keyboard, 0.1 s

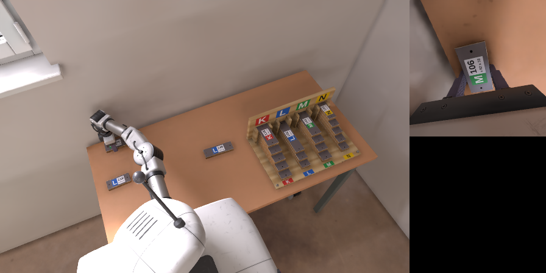R -521 1308 797, -1 100 0, 37 0 -93, 51. Base. Camera 1322, -4 84 54, 100 5 0

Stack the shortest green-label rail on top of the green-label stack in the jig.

> r9 x10
